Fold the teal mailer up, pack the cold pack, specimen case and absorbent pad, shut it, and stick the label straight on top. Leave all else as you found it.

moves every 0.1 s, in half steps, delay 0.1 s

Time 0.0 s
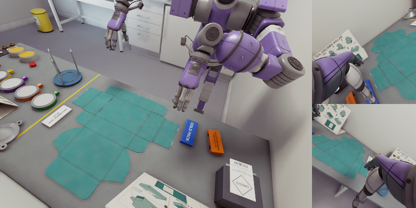C548 R460589429500600500457500410096t515488623i521606624m504606625r487607622e498491497 L534597346500600500543500590096t515512623i521394624m504394625r487393622e617567354

hold
Lm500502500
Li498500500m500519499r500511501
Li496500500m500544485r500542494
Li495500500m501554462r502563467
Lm502540457r503550448
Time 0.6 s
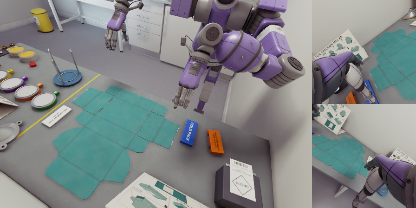C548 R460589429500600500457500410096t515488623i521606624m504606625r487607622e498491497 L534597346500600500543500590080t515512623i517394624m504440608r488439612e617567354

Li498500500m502517470r502522457
Lm501504488r501502477
Lm500501494r500500492
Lm500500495r500499496
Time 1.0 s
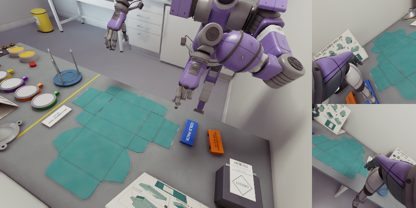C548 R460589429500600500457500410096t515488623i521606624m504606625r487607622e498491497 L534597346500600500543500590071t515512623i515395624m506457578r490460567e617567354

Rm500498500 Lr500500499
Ri498500500m500481499r500489501
Ri496500500m500456485r500458494
Ri495500500m502445462r502437467
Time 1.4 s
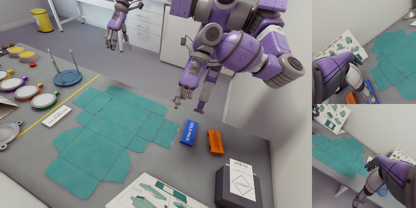C548 R460589429500600500457500410091t515488623i519605624m504583622r487589622e498491497 L534597346500600500543500590072t515512623i515394624m506457574r490460566e617567354

Rm502460457r503451448
Ri498500500m502484470r502479458
Rr501497480
Rm500499494r500499493
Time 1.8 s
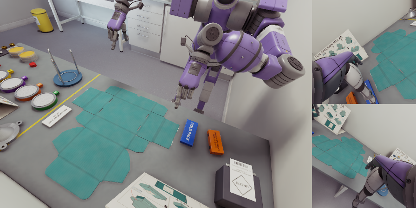C548 R460589429500600500457500410071t515488623i516605624m506544580r490540572e498491497 L534597346500600500543500590072t515512623i515394624m506457574r490460566e617567354

Rm500500495r500500495
R500508500 L500508500e494532505
R500524500e503514487 L500524500e482582517
R500538500501500498500e505522476 L499542502501500498500e471622525
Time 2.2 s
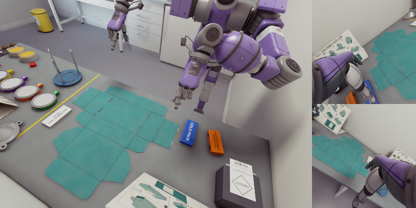C548 R460591429500600500457500410072t515488623i515606624m506544574r490540566e498492496 L534599346500600500543500590072t515512623i515394624m506457574r490460566e615575355

R500542500e508528476 L500546500e467628530
R500536500e508530486 L500536500e466610532
R500522500499500502500e506522495 L500518500497500500500e465588536
R500504500 L500502500e473552529
